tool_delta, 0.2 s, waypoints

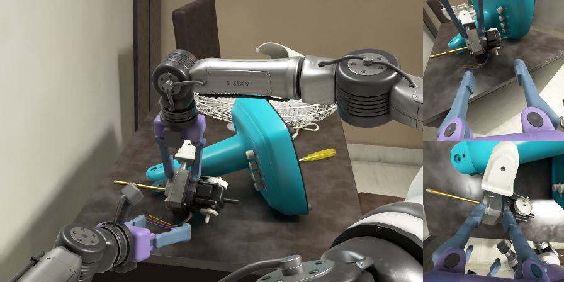R -37 477 999, 6 98 21, 97 0 -26, 33. L -67 517 850, 50 27 82, 86 -14 -48, 78. Camera 583, 1 38 92, 100 -4 0

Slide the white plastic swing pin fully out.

R498500500501500498467 L503498488500500500522
